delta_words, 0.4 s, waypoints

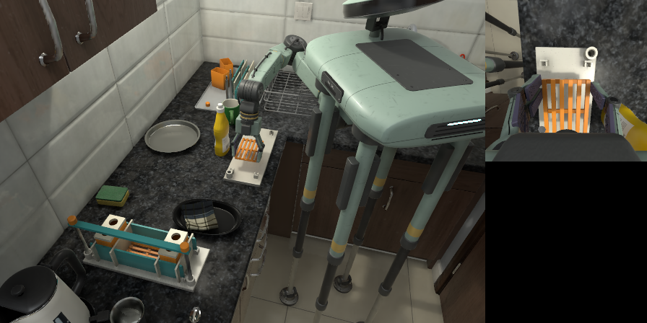R 14 828 996, -5 98 -20, -97 0 25, 83. Base. Camera 907, 0 65 76, 100 0 0

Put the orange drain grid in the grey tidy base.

R right 11 down 28 away 36 tipnear 1 cw 1 close 5 B500500500
